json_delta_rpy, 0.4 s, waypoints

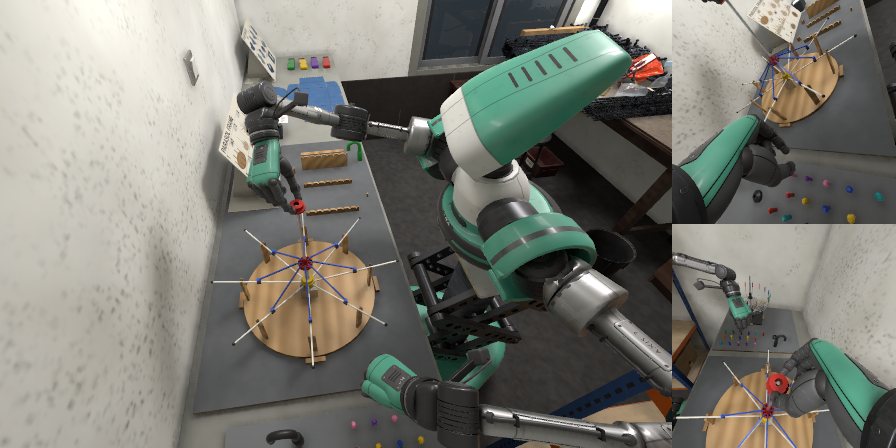R 524 18 373, -38 17 -91, 39 92 1, 16, tips 15 24 124, 15 64 126, 7 45 65, -10 43 57, -22 42 52. L 384 345 173, 0 0 -100, -56 83 0, 4, tips 15 -33 125, 15 -61 126, 7 -44 74, -10 -40 66, -21 -39 60. Base. Camera 494 516 826, -8 -68 -73, -99 14 -2

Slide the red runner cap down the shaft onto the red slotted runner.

{"right": {"position": {"x": 0.0, "y": 2.9, "z": -91.3}, "rotation": {"roll": 0.1, "pitch": 0.0, "yaw": 26.4}, "grip": 0.01, "thumb": {"thumb_x": 1.0, "thumb_y": 8.0, "thumb_z": -2.0}, "index": {"index_x": 0.8, "index_y": -7.2, "index_z": -1.3}, "middle": {"middle_x": 0.0, "middle_y": 0.1, "middle_z": 0.2}, "ring": {"ring_x": 0.0, "ring_y": -1.0, "ring_z": 1.0}, "little": {"little_x": 1.0, "little_y": -1.0, "little_z": 1.0}}, "left": {"position": {"x": 0.0, "y": 0.1, "z": 0.0}, "grip": 0.04, "thumb": {"thumb_x": -0.1, "thumb_y": -0.1, "thumb_z": 0.0}, "index": {"index_x": -0.2, "index_y": 0.1, "index_z": 0.0}, "middle": {"middle_x": 0.0, "middle_y": 0.0, "middle_z": -0.6}, "ring": {"ring_x": -0.1, "ring_y": 0.1, "ring_z": 0.0}, "little": {"little_x": -0.1, "little_y": -0.1, "little_z": -0.4}}}
